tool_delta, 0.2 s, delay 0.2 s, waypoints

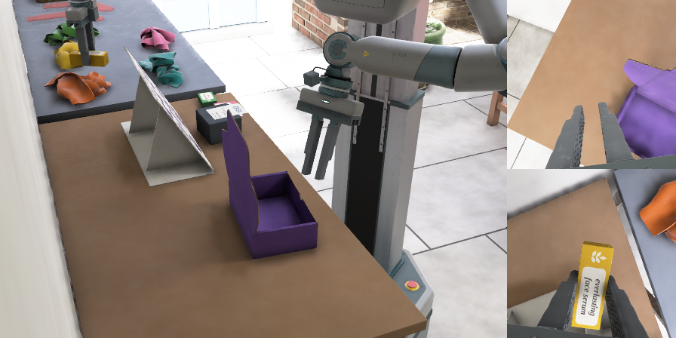R -514 709 1820, -1 100 0, 16 0 99, 37. L 119 699 1130, -23 93 -30, -79 0 61, 22. Base. Camera 959, -1 52 85, 100 1 0

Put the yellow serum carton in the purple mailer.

R445450416500499502497 L500500500500500500500 B500500500
